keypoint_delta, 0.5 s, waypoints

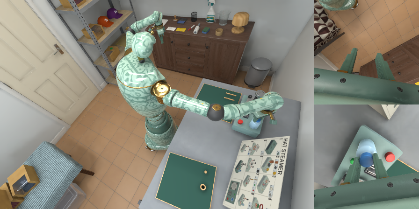R 458 915 431, 1 100 1, -97 1 -25, 28. L -112 779 1231, 0 100 0, -23 0 97, 42. Base. Camera 1072, -16 81 56, 98 19 0

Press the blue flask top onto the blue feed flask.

R502495499489500497505499502 L503500499499499500499499500 B500500500
